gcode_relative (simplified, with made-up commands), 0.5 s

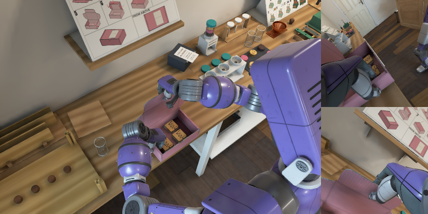R 550 -4 244, 19 -2 -98, 98 -8 19, 1, tips 15 36 125, 21 52 125, 4 53 126, -13 54 122. L 457 107 55, 1 11 -99, 7 99 11, 15, tips 15 -30 124, 21 -61 125, 4 -61 125, -13 -57 122. Base. Camera 19 439 1121, 46 -37 -81, -61 -79 2

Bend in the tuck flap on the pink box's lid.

T1 G91 G1 X0.0 Y0.0 Z0.0 A0.0 B0.0 C0.0 S0.0
T1 M100 (thumb) 4.4 31.3 -19.0
T1 M100 (index) -1.7 -17.0 -8.8
T1 M100 (middle) 0.9 -10.0 -4.7
T1 M100 (ring) 0.6 -4.9 -2.0
T2 G91 G1 X0.0 Y0.0 Z0.0 A0.0 B0.0 C0.0 S4.3
T2 M100 (thumb) 0.0 -1.7 0.2
T2 M100 (index) 0.0 3.2 0.2
T2 M100 (middle) 0.0 6.1 0.1
T2 M100 (ring) -0.2 -2.2 -0.6
